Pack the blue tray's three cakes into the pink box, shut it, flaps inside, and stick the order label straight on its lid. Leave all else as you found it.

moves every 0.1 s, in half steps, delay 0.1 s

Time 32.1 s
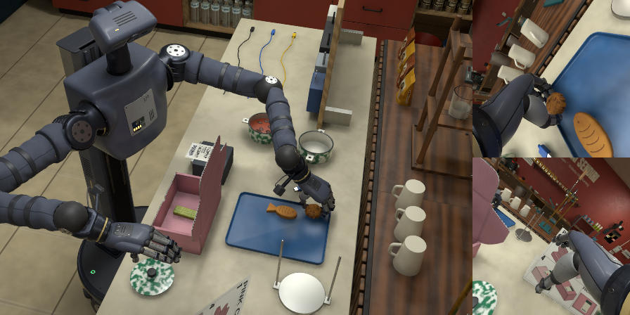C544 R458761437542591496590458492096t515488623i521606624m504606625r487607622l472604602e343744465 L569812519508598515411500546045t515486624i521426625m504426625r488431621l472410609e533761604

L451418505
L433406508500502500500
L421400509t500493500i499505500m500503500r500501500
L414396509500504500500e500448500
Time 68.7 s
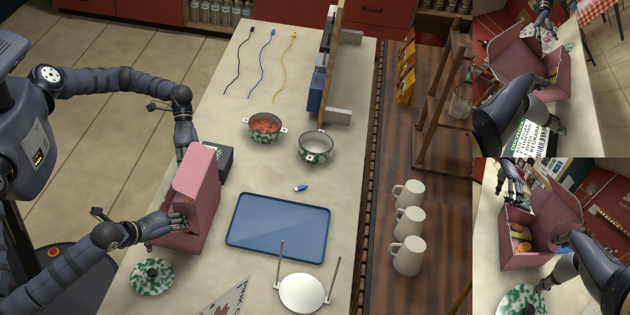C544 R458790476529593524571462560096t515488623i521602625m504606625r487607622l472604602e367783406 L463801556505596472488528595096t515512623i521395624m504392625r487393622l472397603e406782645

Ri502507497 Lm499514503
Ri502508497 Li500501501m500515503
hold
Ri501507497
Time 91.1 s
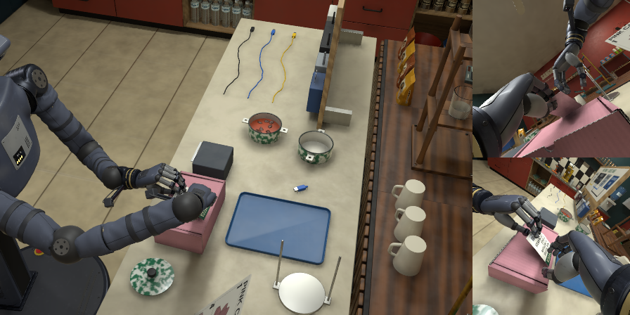C544 R477785494492598517530486594036t515521624i521572625m504572625r488573622l472575609e403766447 L465787510589540477462592513000t515458623i521446625m503447626r488449621l472449609e377823589

R508532529473496507500 L489524501502500509500
R508534523473496507500 L489522501503500511500
R505530518480498505500 L491524502503500511500e500500508
R503526511487498503500 L493522504503500511500e500500508
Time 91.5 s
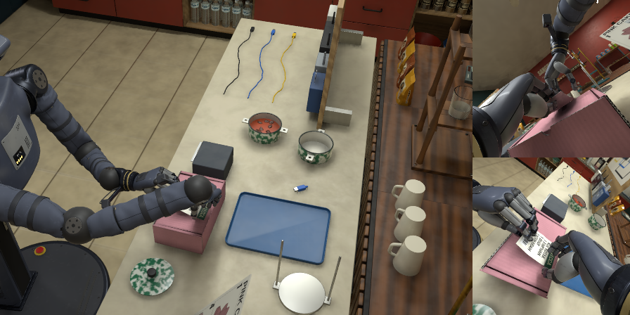C544 R479792499486599498528506596036t515521624i521572625m504572625r488573622l472575609e408761458 L463792511586546477456589514000t515458623i521446625m503447626r488449621l472449609e375824590

R501522504 L496512501
R498520501498500499500 L498504499501500502500
R487514501
R474512505e490522468
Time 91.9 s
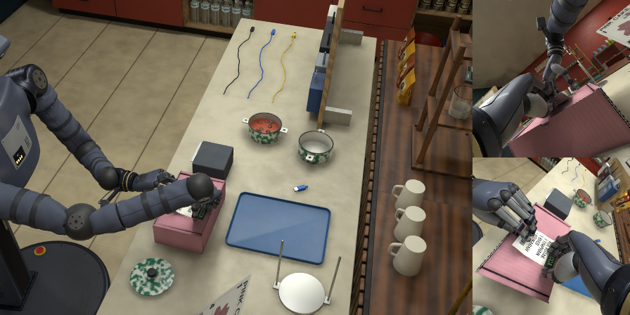C544 R479795501486599494527510596035t515521624i521572625m504571624r488572622l472575609e408761461 L462795511584550478452586516000t515458623i521446624m503446626r488449621l472449609e375824591

R467512507m500502502
R467514505501500502500m500503502
R477518502513500499500m500504502r500502500
R488522497524502496500
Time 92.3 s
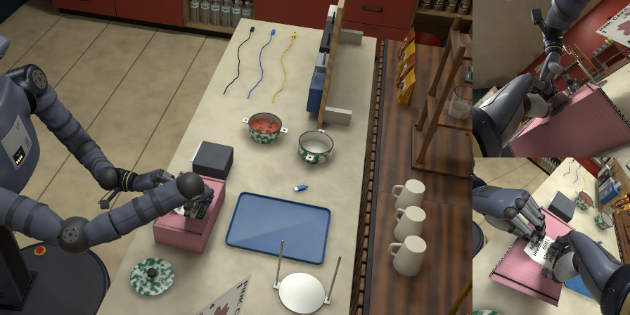C544 R473796502487599496528508596034t515521624i521571625m504570624r488572622l472575609e405766454 L462795511584550478452586516000t515458624i521446624m503446626r488448621l472449609e375824591

R493522494517502499500i500502500m501505502
Rm501506503 Li500502500l501501499
R498518501501500504500m501505502 L500498500
Rm500506503
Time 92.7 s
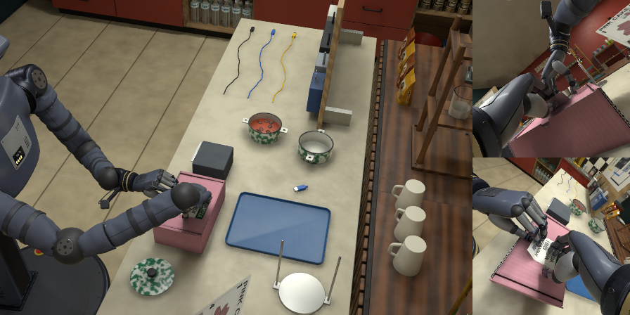C544 R472796502490599506529497596034t515523624i521573625m504571624r487573621l472575609e402771449 L462795511584550478452586516000t515459624i521446625m503447626r488448621l472448609e375824591

R498518499r500499500 Lt500495498
R498518499499498502500t501498500 L501494498t500498500i500501500m500501500r500501500l500501500
R500518500t501498501m500507503 L502490499t500501500i500499500m500499500r500499500l500499500
R501518498499498504500 L502488499t500501500i500497500m500497500r500497500l500498500
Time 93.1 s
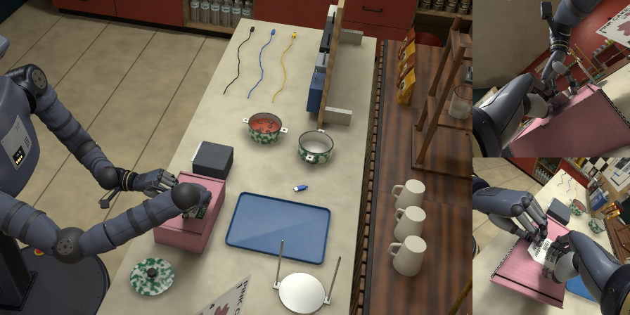C544 R472796502490599506529497596035t515522624i521573625m504570624r487573621l472575609e403771449 L462794511584550478452586516000t515461624i521447625m503447626r488448621l472449609e375824591

Rt501498501 L502488501t501501499i500495500m500495500r500496500l500496500
Rm499508503 L497492503t501501499i500495500m500495500r500495500l500495500
L489496503t500502499i500496501m500494500r500493500l501493500
Rt500497500m499509503 L482498505i500497501l500492500
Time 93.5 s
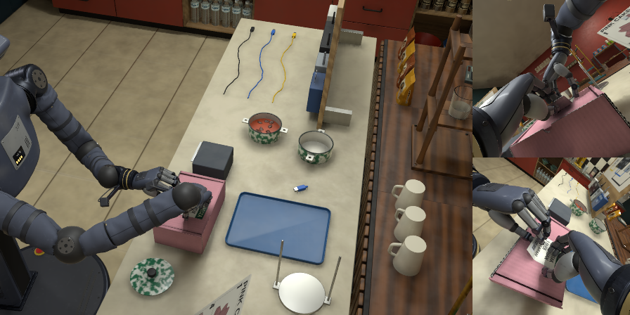C544 R472796502490599506528497596034t515523624i521573625m505571625r487572621l472575609e403771450 L462793511584550478452586516010t515468625i521442625m503442625r488444621l472445609e376824591

Rt500496500 L479496507t500498498i500498500l500493500
R501520498 L475498508t500496498l500496500
Rt499498500 L473498507t500495498i500499500m501500500
Rt499500500m498506503 L473498507t500494498
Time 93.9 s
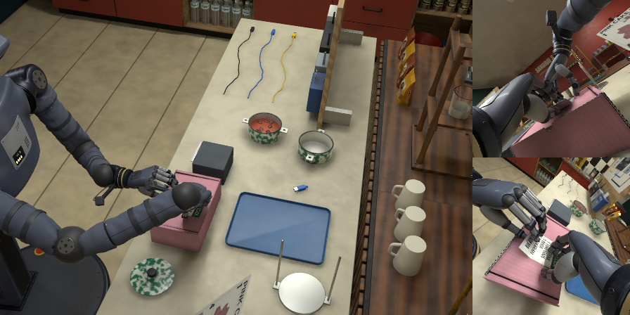C544 R472796502490599506527497596039t516520624i521573625m505574625r487572621l472575609e403771450 L457793512584550478452587516018t515471625i521439625m503438626r488439621l472436609e373825592

R503520497495502503500m498505503 L474496511498498501500
R502514499484500506500t498501500m498504503 L484488529494494500500t500494498e488504513
R499510502472498511500m498503503 L501482548487490501500t500493498e504496530
R486512506476498510500t500501500 L519472574481484503500e528484547
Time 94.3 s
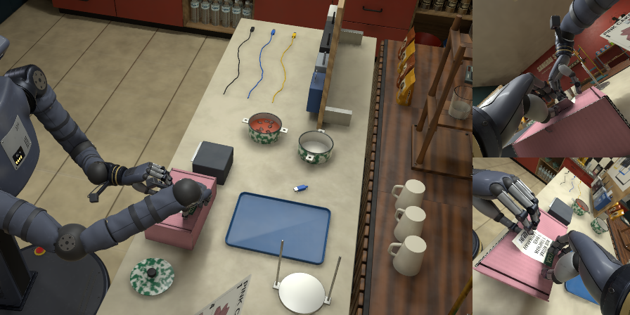C544 R472795502489599503527500596040t515520624i521573625m505576626r487572621l472575609e404769451 L454792515584550478452587513017t517470624i521439625m504438626r488439621l472436609e370826594

R469514508484500506500t500501500m498501502 L534466588474478503500t497493499e534480549
R455518504488502505500m499498501 L543462591472476503500t495493499e522486531
R449520504490500507500m500496501 L550460591474476503500t492491498
R451520511490500507500m500498501 L559460602474474503500t484488498
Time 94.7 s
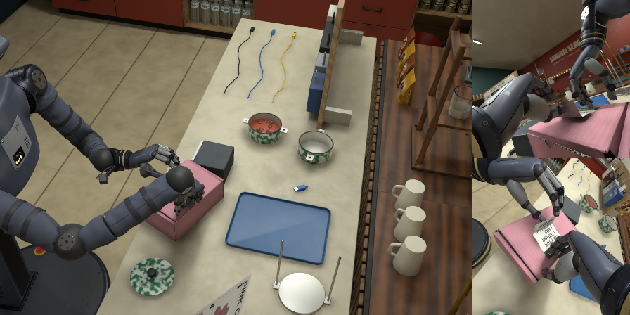C544 R465794504486599491526512596038t515521624i521573625m502574626r487572621l472575609e404768450 L459783532586547480450586488019t527473625i521439625m504438626r488439621l472436609e375824602

R460516518490500506500m500502501 L557468595474476503500
R473512509 L542474574478480504500t497499500e513492499
L526478549483486501500t499501500e512492501
Rm501507503r500501501 L513486527492492500500t500502500
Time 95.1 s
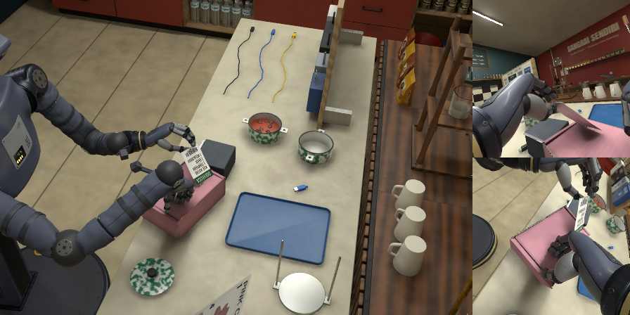C544 R458795507485598487526517595035t515521624i521573625m503569625r487572621l472575609e402771447 L470776551587547486452580465009t512463623i521439625m504438626r488438621l472436609e378822603

Rm501506503r500501500 Lt501503500
Rm501506503 Lt502503501
R496510499m502507503 Lt502503501
Rm502508503 Lt502502501
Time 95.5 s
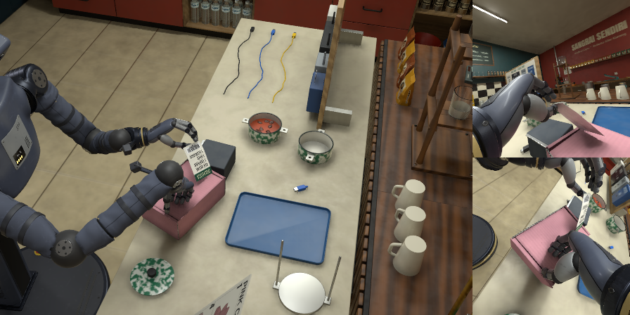C544 R458795507485598487526517595035t515521624i521573625m503570625r487573621l472575609e402771447 L471775554588546487452579462012t513466624i521439625m504438626r488438621l472436609e378821603

Rm502509503 Lt502502500
hold
Rm501509503 Lt501501500
Rm500510503
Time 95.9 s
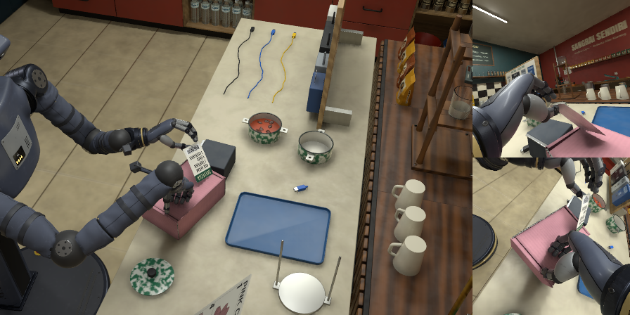C544 R458795506485598487526517595036t515521624i521573625m505570625r487573621l472575609e402771447 L471775553588546487452579462015t515469624i521439625m504438626r488438621l472436609e378822603

hold
Rm500510503
Rm500511503
R498504499t500494500i500506500m500518502r500506500l500506500 Lt501506500i500494500m500494500r500493500l500494500
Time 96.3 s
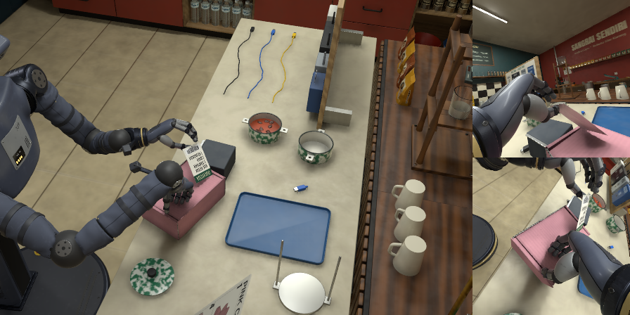C544 R458795506485598487526517595036t515521624i521573625m504571625r487573621l472575609e402771447 L471775553588546487452579462015t515469624i521439625m504438626r488438621l472436609e378822603

R498480499t500486500i500514500m500523501r500514500l500514500 Lt501517500i500485500m500487500r500490500l499485500
R490456499504498501500t500478500i500521500m501532500r500517501l500520497 Lt501528499i500479500m500484500r500484501l498479500
R464440494515500492500t500476500i500524500m500528497r500524500l500520494 Lt500535497i500475500m500481501r500479501l501480499
R438438485524500482500t500481498i500518499m500515498 Lt500538494i500474500m500477501r500472500l501481496
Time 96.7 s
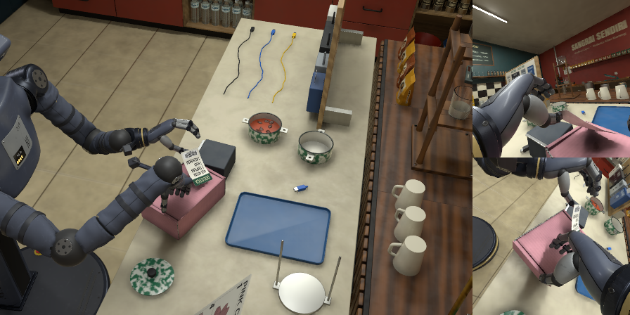C544 R456789506485598489525514596077t515504625i521591626m505599626r487589622l472593608e402769447 L472776554588546487452579462053t516490624i521421626m504424626r488425622l471417610e378822603

R415446476534500476500t500488498m499503499l500508496 Lt502531492i500480499m500474499r500478500l502484494
R409454477538500475500i500503499m499497501r500506500l500504498e421542410 Lt501519494m500481499r500486499
R420464482533500478500r500504500 Lt502508497i500495499r500491499l500494497
R443476488523500486500 Lt499501499
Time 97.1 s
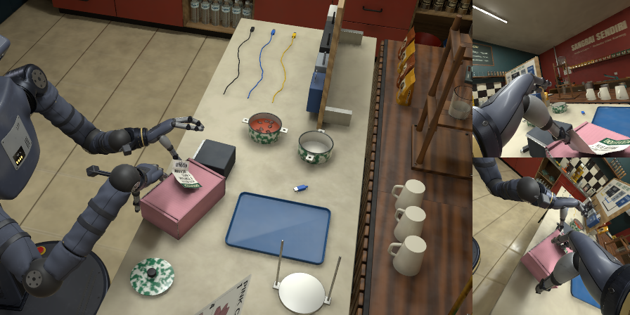C544 R439777503504599514526486596096t515487623i521604625m504607625r487606622l472604602e389776430 L471775553588546487452579462096t518524618i521398625m504395626r488398622l473399604e378822603

R472490494512500493500 Lt498500499
Lt497497501l500499499
Lt498493503l500499499
R500500500 Lt498492503l500498499
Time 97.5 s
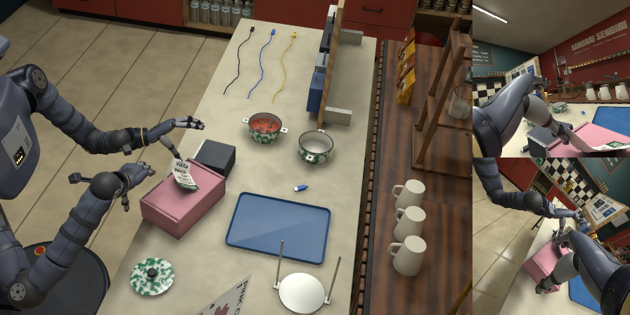C544 R434775502509597521525477594096t515487623i521606624m504607625r487607622l472604602e381780423 L471775553588546487452579462096t516523618i521394624m504394626r488394622l472397603e378822603

L500500500t499492503
Lt499493503
Lt500495502
Lt500496501
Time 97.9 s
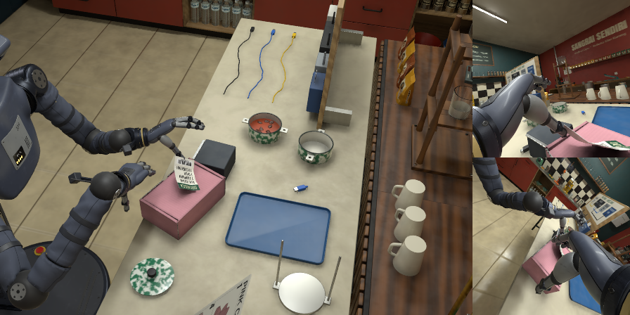C544 R434775502509597521525477594096t515487623i521606624m504607625r487607622l472604602e381780423 L471776553588546487452579462096t515514622i521394624m504394626r488394622l472395602e378822603

hold
Lt501500500
hold
hold
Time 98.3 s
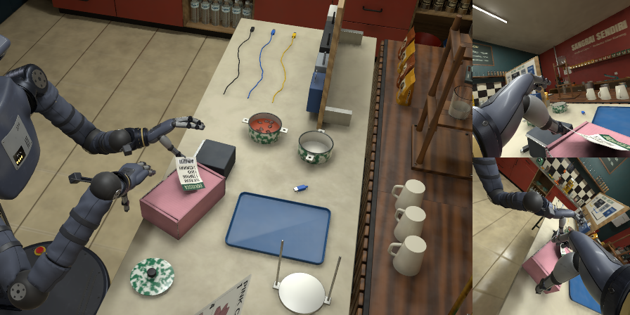C544 R434775502509597521525477594096t515487623i521606624m504607625r487607622l472604602e381780423 L471776553588546487452579462096t515511623i521394624m504394626r488394622l472395602e379822603

hold
hold
hold
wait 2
Lt500499499
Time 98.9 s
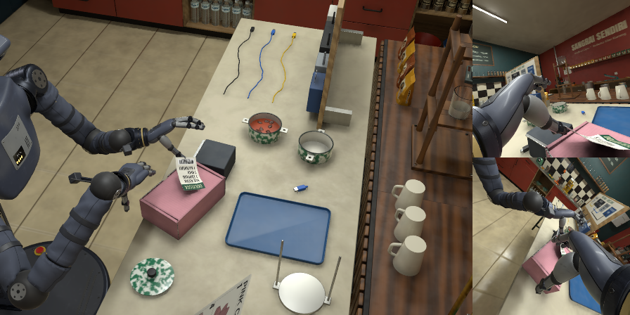C544 R434775502509597521525477594096t515487623i521606624m504607625r487607622l472604602e381780423 L471776553588546487452579462096t516511623i521394624m504394626r488394622l472395602e379822603

hold
Lt500499500
Lt500499500
Lt500498501
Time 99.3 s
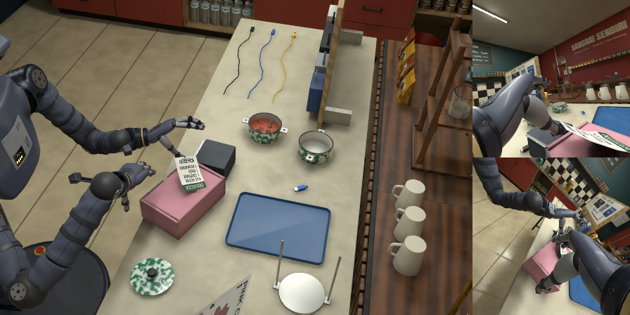C544 R434775502509597521525477594096t515487623i521606624m504607625r487607622l472604602e381780423 L471776553588546487452579462096t516510622i521394624m504394626r488394622l472395602e379822603

Lt500497500
Lt500497501
hold
Lt500501500
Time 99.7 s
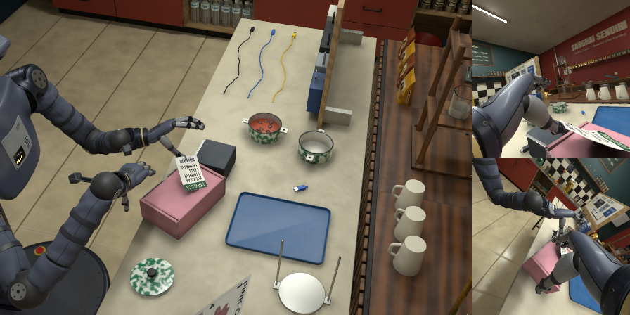C544 R434775502509597521525477594096t515487623i521606624m504607625r487607622l472604602e381780423 L471776553588546487452579462096t516507623i521394624m504394626r488394622l472395602e378822603

hold
hold
hold
hold
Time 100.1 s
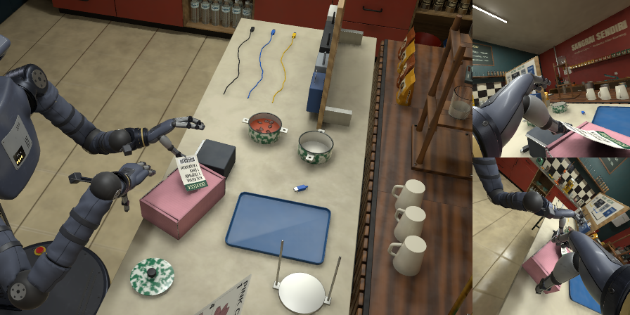C544 R434775502509597521525477594096t515487623i521606624m504607625r487607622l472604602e381780423 L471776553588546487452579462096t515508623i521394624m504394626r488394622l472395602e378822603

hold
hold
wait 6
Lt501500499
hold
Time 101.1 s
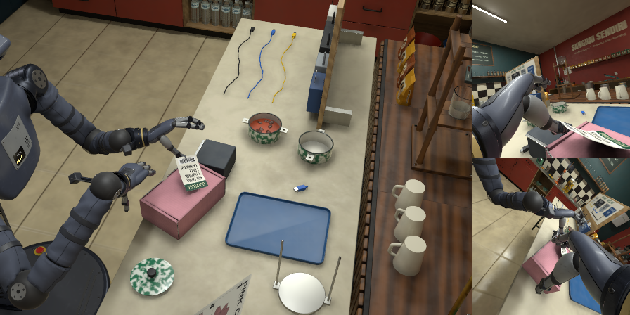C544 R434775502509597521525477594096t515487623i521606624m504607625r487607622l472604602e381780423 L471776553588546487452579462096t515508623i521394624m504394626r488394622l472395602e378822603

hold
Lt500501500
hold
hold
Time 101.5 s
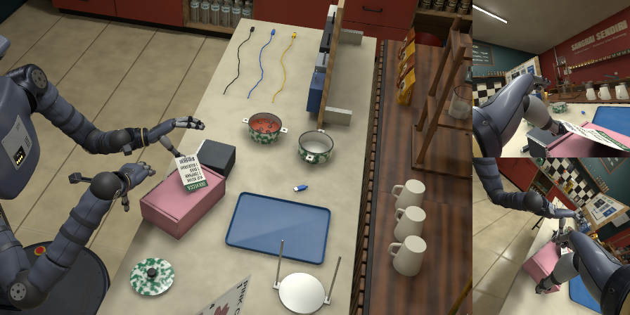C544 R434775502509597521525477594096t515487623i521606624m504607625r487607622l472604602e381780423 L471776553588546487452579462096t516508622i521394624m504394626r488394622l472395602e378822603

hold
hold
hold
hold
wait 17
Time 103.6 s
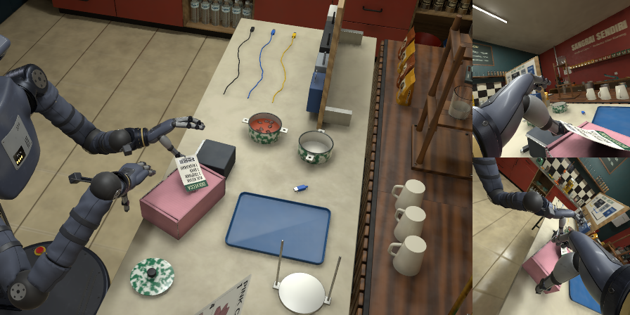C544 R434775502509597521525477594096t515487623i521606624m504607625r487607622l472604602e381780423 L471776553588546487452579462096t516508622i521394624m504394626r488394622l472395602e378822603

hold
Lt499500500
hold
hold
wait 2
